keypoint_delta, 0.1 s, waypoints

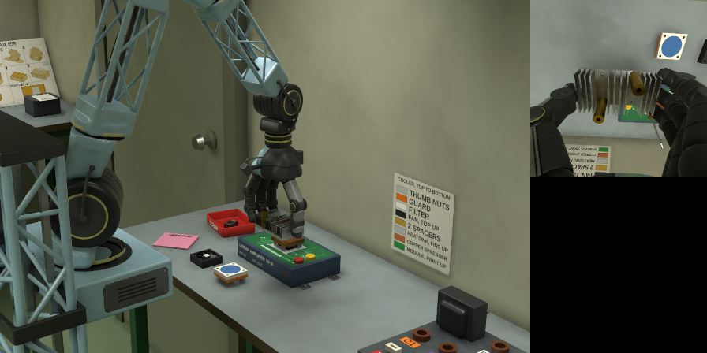R 28 705 1809, 1 100 0, -57 0 82, 104, tips 0 -66 177, 30 61 179, 0 61 178, -30 61 178. Camera 896, 0 32 95, 100 0 0

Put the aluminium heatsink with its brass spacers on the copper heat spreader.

R509476552491501511509500489t500527499i500485500m500485500r500484500
